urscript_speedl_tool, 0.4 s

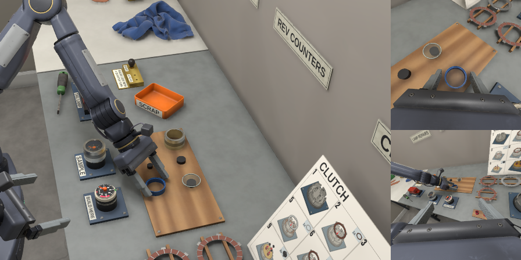R -260 795 724, 57 48 67, 65 24 -72, 110. L -63 1023 1003, 55 76 -34, -53 0 -85, 68. Camera 1044, 3 64 77, 100 -4 0

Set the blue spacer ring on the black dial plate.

speedl(in_tool([0.000, 0.000, 0.000, 0.00, 0.00, 0.00]), a=5) # right
rq_move(0) # right
speedl(in_tool([-0.001, 0.000, 0.001, 0.00, -0.01, 0.00]), a=5) # left
rq_move(136) # left
